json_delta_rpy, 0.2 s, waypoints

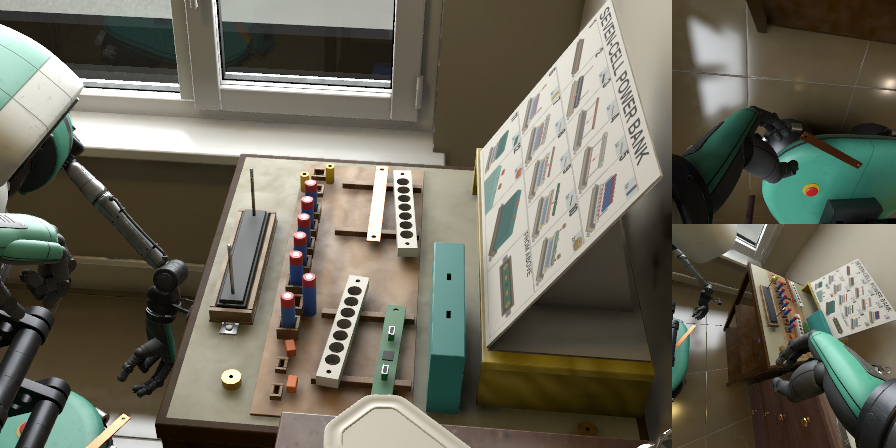R 390 -301 1021, 1 -1 -100, 60 80 -1, 18, tips 15 30 124, 24 63 125, 7 63 125, -10 40 66, -22 39 60. L 260 236 311, -59 -68 -44, -38 -25 89, 40, tips 15 -19 125, 24 -74 125, 6 -74 125, -10 -40 66, -22 -40 59. Base. Camera 789 -1021 1714, -9 79 -61, 99 11 0

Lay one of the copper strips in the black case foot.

{"right": {"position": {"x": 0.1, "y": 0.0, "z": -0.1}, "grip": 0.18, "thumb": {"thumb_x": 0.1, "thumb_y": -0.1, "thumb_z": 0.0}, "index": {"index_x": 0.0, "index_y": 0.1, "index_z": 0.0}, "ring": {"ring_x": 0.0, "ring_y": 0.0, "ring_z": -0.1}, "little": {"little_x": 0.2, "little_y": 0.0, "little_z": 0.1}}, "left": {"position": {"x": 7.2, "y": -3.2, "z": -10.7}, "rotation": {"roll": 1.6, "pitch": 5.7, "yaw": 5.0}, "grip": 0.42, "thumb": {"thumb_x": 0.1, "thumb_y": 0.1, "thumb_z": 0.0}, "index": {"index_x": 0.0, "index_y": -0.2, "index_z": 0.0}, "middle": {"middle_x": 0.0, "middle_y": -0.2, "middle_z": 0.1}, "ring": {"ring_x": -0.5, "ring_y": 0.2, "ring_z": -0.2}, "little": {"little_x": 0.2, "little_y": 0.0, "little_z": -0.1}}, "base": {"forward": 0.2, "left": 0.0, "turn_left": 0.0}}
